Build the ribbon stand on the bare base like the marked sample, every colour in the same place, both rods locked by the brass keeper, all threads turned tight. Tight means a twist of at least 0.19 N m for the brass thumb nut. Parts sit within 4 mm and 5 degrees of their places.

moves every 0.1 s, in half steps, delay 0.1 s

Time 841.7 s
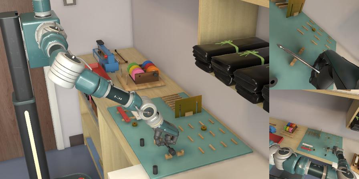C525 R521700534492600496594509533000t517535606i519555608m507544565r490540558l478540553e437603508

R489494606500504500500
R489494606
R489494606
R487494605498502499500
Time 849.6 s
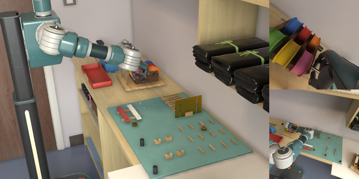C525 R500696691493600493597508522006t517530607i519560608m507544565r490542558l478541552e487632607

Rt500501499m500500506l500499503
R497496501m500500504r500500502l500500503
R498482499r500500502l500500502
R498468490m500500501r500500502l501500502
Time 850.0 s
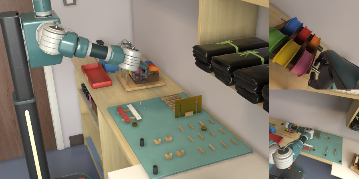C525 R500696691493600493597508522009t517529606i518564608m507544573r490541561l478540556e487632607

R499472462504498497500m500500501r500500502
R500482433505496494500r500500502e516488425
R500490412508494493500r500500502l500499501e512490405
R499498414508494493500e505494402
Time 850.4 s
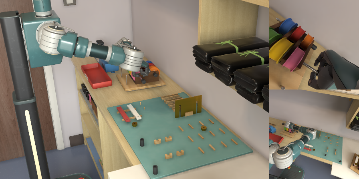C525 R501691683496600495597505523009t517530606i518564608m507543574r490541564l479540558e489630598

R499518436504496496500r500499501
R499530470504498497500l501500501
R494528508
R490516533
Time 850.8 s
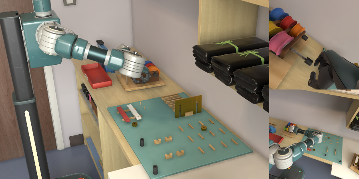C525 R501692670499600500596501526009t517530606i518564608m507543574r490540566l478539559e489630582

R485506546
R485500548
R485500548e498502548
R486500545e497500546
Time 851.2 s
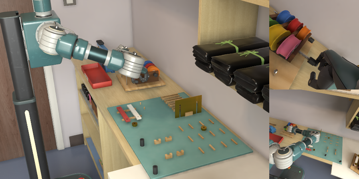C525 R499696677500600500596500526009t517530606i518564608m507543574r490540566l479539560e489633590

R489498535i500500499
R490500524
R491500518
R495498515
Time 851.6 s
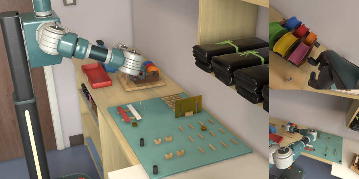C525 R497696686500600500596500526009t517530606i518564607m507543574r490540566l479539560e488634598

hold
hold
R497500501
Ri500499500
R498496499
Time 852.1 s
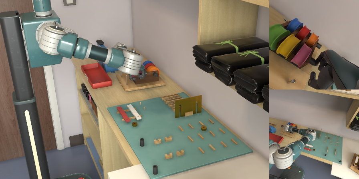C525 R496696687500600500596500526009t517530606i518565607m507543574r490540566l479539560e488634600

R499480493
R501466489
R501460494
R498464499e509476500
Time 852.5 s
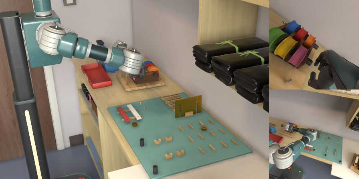C525 R497691686500600500596500526009t517530606i518564607m507543574r490540566l479539560e488632598

R497478501e506482501
R497492501
hold
hold
Ri500501501
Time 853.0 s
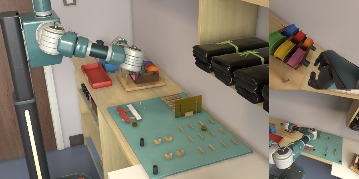C525 R497687686500600500596500526009t517530606i518564607m507543574r490540566l479539560e490629598

Rt500497505i499505507m499500505
Rt500485515i499518516m498506525
Rt500472518i501531516m497531545
Rt499467511i504533507m496556542
Rt499474502i505518501m500548523
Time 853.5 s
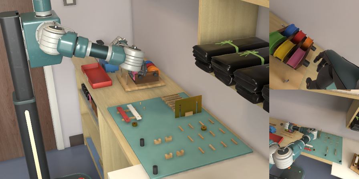C525 R497687686500600500596500526052t518508624i517591626m502560613r490540566l479539560e490629598

Rt498487498i506509499m503533505
Rt498494498i504504499m504514500
hold
Rt499500501i500499501m501500500
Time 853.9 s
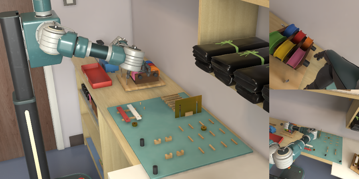C525 R497687686500600500596500526096t515489623i524604625m506605625r490540566l479539560e490629598

R501496494498496499500t500511502i500495501m500493500
R507490486497490496500t500517501i500490500m500488500
R519488471496484494500t500511501i500488500m500488500
R529490456496476491500t500507500i500491499m500488500
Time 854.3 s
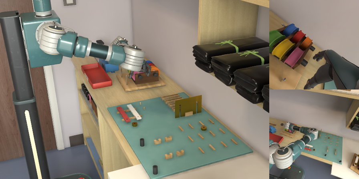C525 R498686684501600499595499531080t515500625i523595626m506596625r490540566l479539560e490628596

R534494446496470491500i500490500m500488500
R536494442494466490500t500502498i500488500m500488500
R538494443495466488500t500507499i500488500m500488500e500468421
R537494445495466488500t500510500i500488500m500488500
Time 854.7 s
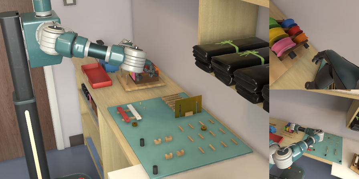C525 R507684671509599496585494552060t515505625i523581626m506581626r490540566l479539560e491624581

R538492443494466490500t500511500i500488500m500488500
R536494442494466490500t500511500i500488500m500488500
R536494442495466488500t500511500i500494500m500494500
R536494442495468488500t500511500i500496500m500496500e482468435
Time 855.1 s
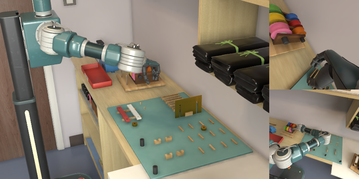C525 R516683659519598496568490573032t515519624i524566626m506566626r490540566l479539560e490617564

R539492441495468488500t500504500
R539492441494466490500t501503499i500496499m500496499r500500499l500500499
R539494441494466490500t500502500i500499500m500499500r500500501l500499500
R536494442494466490500t500502500i500499500r500500501
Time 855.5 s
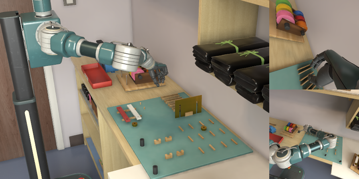C525 R525681645528596497547489588021t515526624i524562625m506562625r490540565l479539559e485610550

R536496442492466489500t500506499i500498499m500498499r500501499l500500499
R536494442492466489500t500501500i500501500m500501500r500501500l500501500
R532496451496470491500t500502500
R523496463497478492500r500500501l500500501e501438507
